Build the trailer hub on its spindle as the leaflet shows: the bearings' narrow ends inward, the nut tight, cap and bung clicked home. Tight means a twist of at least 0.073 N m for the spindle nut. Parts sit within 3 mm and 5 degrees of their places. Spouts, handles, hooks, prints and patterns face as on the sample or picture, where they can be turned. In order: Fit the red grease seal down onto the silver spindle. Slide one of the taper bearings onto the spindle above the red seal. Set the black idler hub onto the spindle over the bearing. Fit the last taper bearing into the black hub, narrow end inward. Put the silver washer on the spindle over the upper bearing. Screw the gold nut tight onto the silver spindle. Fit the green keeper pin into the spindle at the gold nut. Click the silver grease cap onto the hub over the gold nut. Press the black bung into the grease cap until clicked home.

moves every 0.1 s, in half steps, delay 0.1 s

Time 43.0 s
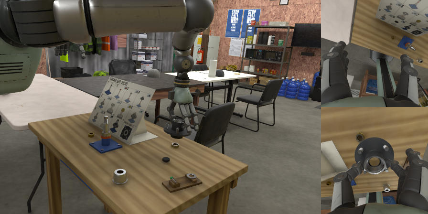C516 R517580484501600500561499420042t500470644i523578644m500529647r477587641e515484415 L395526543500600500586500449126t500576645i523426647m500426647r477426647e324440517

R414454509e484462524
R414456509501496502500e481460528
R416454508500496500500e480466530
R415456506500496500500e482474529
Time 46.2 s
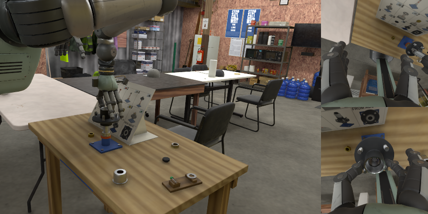C516 R447577492501600499565498424042t500470644i523578644m500529647r477587641e494474448 L395526543500600500586500449126t500576645i523426647m500426647r477426647e324440517

R498528496e497520508
R499520498e495518509
R498516496e498514505
R499512498e496512506
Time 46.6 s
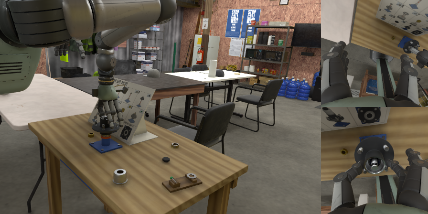C516 R447586492501600499565498424042t500470644i523578644m500529647r477587641e494480450 L394526544500600500586500449126t500576645i523426647m500426647r477426647e324440517

R500512496e494514507
R499512498e494510507
R499516498e494514507
R501516497e494518507
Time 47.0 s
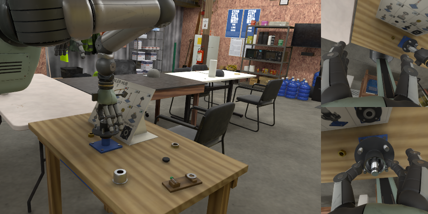C516 R447590492501600499565498424042t500470644i523578644m500529646r477587641e493482451 L394526543500600500586500449126t500576645i523426647m500426647r477426647e324440517

R500516496e499514503
Re498512505
hold
hold
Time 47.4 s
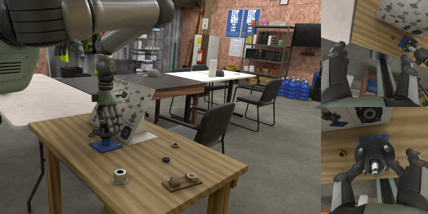C516 R446590493502600500565499424042t500471644i523578644m500530646r477587641e493482451 L394526543500600500586500449126t500576645i523426647m500426647r477426647e325440517

hold
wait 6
R500506496t500518495m500471491
R498494496t500502500m500497500
R498492496t500499500m500500501
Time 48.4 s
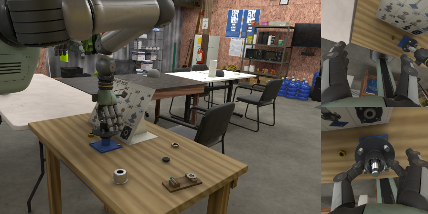C516 R446590493502600499565498424043t500470644i523578644m500530646r477587641e493482451 L394526543500600500586500449126t500576645i523426647m500426647r477426647e325440517

Rm500499500
Rt500499499m500499499
Rm500499499
Rt500496500i500502499m500503499r500501499
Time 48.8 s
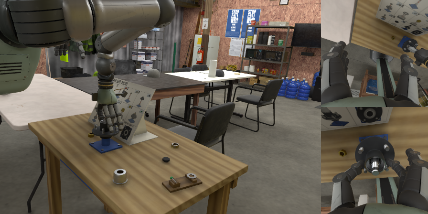C516 R446589492501600499565498424047t500468644i523578644m500533647r477587641e493482451 L394526543500600500586500449126t500576645i523426647m500426647r477426647e324440517

Rt500493501i500511494m500506500r500508494
Rt500493501i500514492r500512491
Rt500495501i500517489m500503500
R499496498t500499500m500499500r500509493
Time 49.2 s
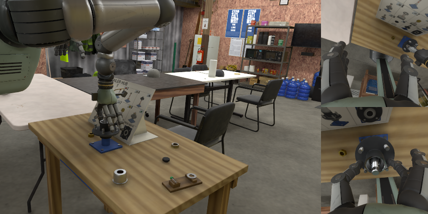C516 R446589492501600499565499424058t500462645i523589639m500538647r477595635e493482451 L394526543500600500586500449126t500576645i523426647m500426647r477426647e324440517

R499482498t500501500m500498500
R499464498i500504497r500504497
R501438497
R504414498500498500500i500502499e500444480
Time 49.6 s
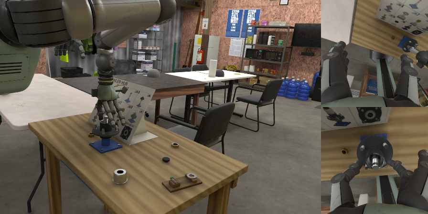C516 R446584492501600499565499424057t500462645i523598632m500536647r477602630e494479450 L394526543500600500586500449126t500576645i523426647m500426647r477426647e324440517

R511402500i500502499r500501499e500436474
R518400501500498500500i500502498e502438469
R532406504500496500500i500503498e499428461
R551414506e500432454
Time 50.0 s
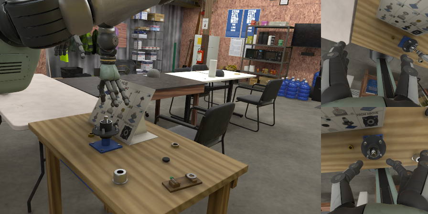C516 R449562493501600500566499425056t500462645i523600631m500536647r477601630e494466444 L394526543500600500586500449126t500576645i523426647m500426647r477426647e324440517

R571436508500496500500
R586464508498496501500
R598492510500496500500
R598516510500496500500
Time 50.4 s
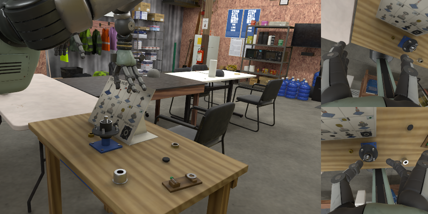C516 R466551495501600499569499427056t500463645i523603629m500536647r477601630e497456434 L394526543500600500586500449126t500576645i523426647m500426647r477426647e324440517

R594532510
R590540511502498499500
R587544510
R589546509502498499500r500502498
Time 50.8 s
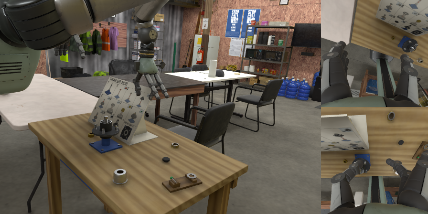C516 R487558498500600500570500429056t500463645i523603629m500536647r477601630e502461430 L394526543500600500586500449126t500576645i523426647m500426647r477426647e324440517

R588550508
R586552508
R580558509501498497500e508548518
R569566509e509562520
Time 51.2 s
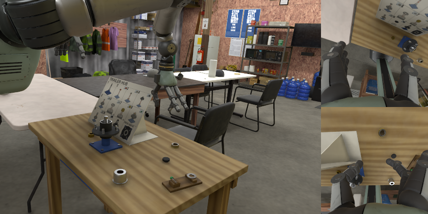C516 R506570500500600500571500429056t500463645i523603629m500536647r477601631e504469431 L395526543500600500586500449126t500576645i523426647m500426647r477426647e324440517

R557576506e507572521
R547586504e501570523
R529590503e499574522
R515588500e497570519
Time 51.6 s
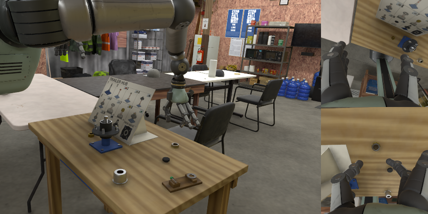C516 R519588501500600499571499430056t500463645i523603629m500536647r477601631e506483435 L395526543500600500586500449126t500576645i523426647m500426647r477426647e324440517

R506568498
R501544497
R497518499
R497504499500500500500
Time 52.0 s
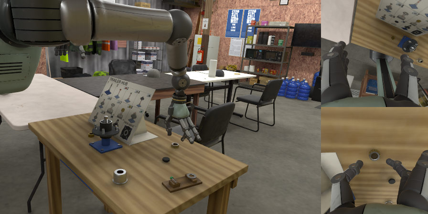C516 R520602501501600500571499430056t500463645i523603629m500536647r477601631e505494437 L395526543500600500586500449126t500576645i523426647m500426647r477426647e324440517

hold
hold
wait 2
R497496499
hold
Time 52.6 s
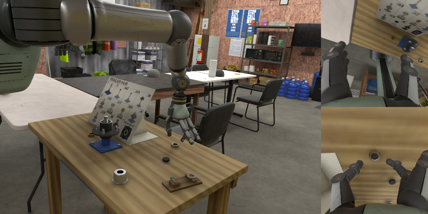C516 R520602502500600500572499430056t500463645i523603629m500536647r477601631e505494438 L395526543500600500586500449126t500576645i523426647m500426647r477426647e324440517

hold
hold
R499510498t500503500m500496500r500502498
R501520497t500505500m500495500
R500526496501500502500m500495500
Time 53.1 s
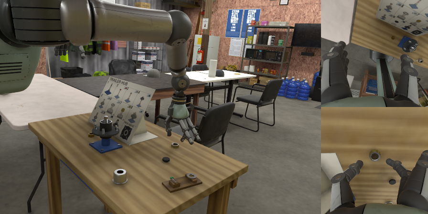C516 R520602502500600500572499430055t500463645i523603629m500536647r477601631e505495438 L394526543500600500586500449126t500576645i523426647m500426647r477426647e324440517

R498526496t500505500m500495500r500502498
R499524498t500505500m500495500
R499518498t500505500m500495500
R499510498t500505500m500495500
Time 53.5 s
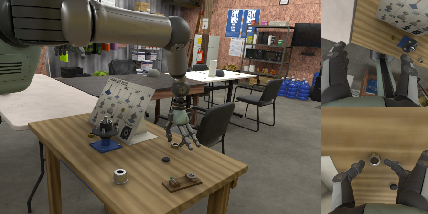C516 R520608502500600500572500430044t500468645i523603629m500530647r477600631e504499439 L395526543500600500586500449126t500576645i523426647m500426647r477426647e324440517

Rt500505500m500495500
Rt500505500m500495500
Rt500505500m500495500
Rt500505500m500495500
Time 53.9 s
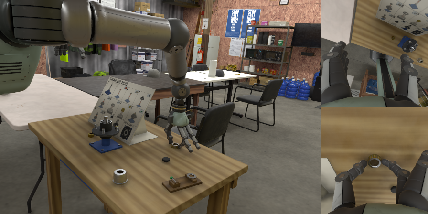C516 R520610502500600500572500430033t500473645i523603629m500524647r477600632e504500439 L394526543500600500586500449126t500576645i523426647m500426647r477426647e324440517

Rt500502500m500496499
Rt500506498i500498502m500489496r500501499
Rt500511496i500494505m500482493r500497502
Rt500513495i500492506m500480492r500494505
Rt500513496i500493506m500480493r500494505
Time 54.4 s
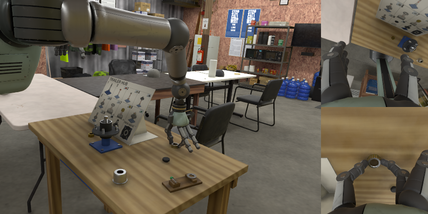C516 R520610502500600500572500430028t500476645i523601631m500521646r477598633e504500439 L394526543500600500586500449126t500576645i523426647m500426647r477426647e324440517

Ri500494505r500495503
Ri500493505r500496503
Rr500497502
Rr500495503
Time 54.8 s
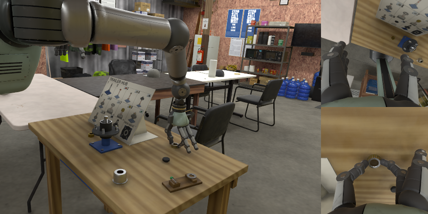C516 R520610502500600500572500430027t500476645i523593638m500521646r477591639e504500439 L394526543500600500586500449126t500576645i523426647m500426647r477426647e324440517

Ri500496503r500498501
Ri500495503r500498501 Li500495498r500495498
Ri500496502r500497502 Li500487494r500487494
Ri500500499r500496502 Li500477487r500477487
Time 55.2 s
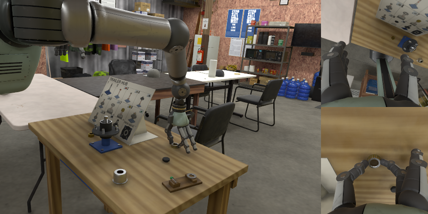C516 R520610502500600500572500430027t500476645i523587641m500521646r477587641e504500439 L394526543500600500586500449126t500576645i523425646m500426647r477425646e324440517

Ri500499500
Ri500496502 Li500484489r500484489
Ri500494503r500498501 Li500491492r500491492
Rr500497501
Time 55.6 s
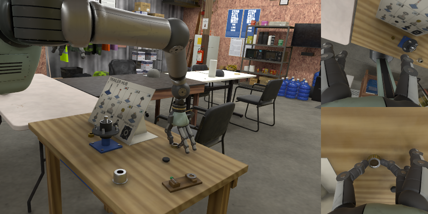C516 R520610502500600500572500430027t500476645i523584642m500521646r477583643e504500439 L394526543500600500586500449126t500576645i523403634m500426647r477403634e324440517

hold
R497494497t500513496i500497501r500497501 Lt500498500m500502500
R495482498r500497501 L504500494499500498500t500495500i500499500m500505500r500499500
R493466499503502501500 L512502488498498494500t500492500m500508500
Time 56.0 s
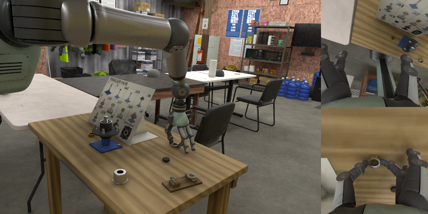C516 R520610501500600500572500430027t500476645i523579645m500521646r477580644e504499439 L395526543500600500586500449126t500575645i523398629m500426647r477398629e324440517

R480444498506512508500 L524504481493498488500t500490500m500510500
R463428496508522518500 L536508473487498480500t500490500m500511500
R450422495513532529500 L544512466483494470500t500491500m500511500
R442424492515542539500 L551514463478492464500t500493500m500511500
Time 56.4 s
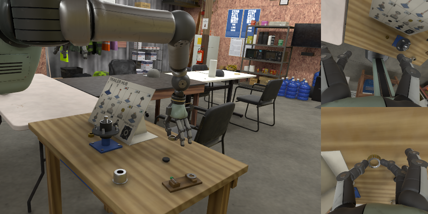C516 R516599501493600504565508424027t500476645i523577645m500521646r477578645e508494432 L400527540509599495586490450109t500565645i523397629m500438647r477397629e322444520

R443428490514546546500 L553514462474494459500t500494500m500511500
R448434490511546552500 L551514463473492457500t500494500m500511500
R450438491507546556500 L549514463470492456500t500493499m500511500
R451440493503544558500 L548514464470492456500t500492499m500511500e455580522
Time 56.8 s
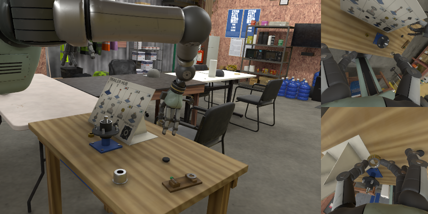C516 R503583500466591521530532410027t500476645i523577645m500521646r477578645e516494414 L413530531537590478581457460088t500557646i523397629m500451647r477397629e311457526

R452444495499540559500 L548514466468494455500t500492499m500505500e460580517
R451446493498538562500 L548516464468494455500t500491500m500505500
R453446492495534563500 L548516466468494457500t500491500m500503500
R453444492493530564500 L548516464468494457500t500491500
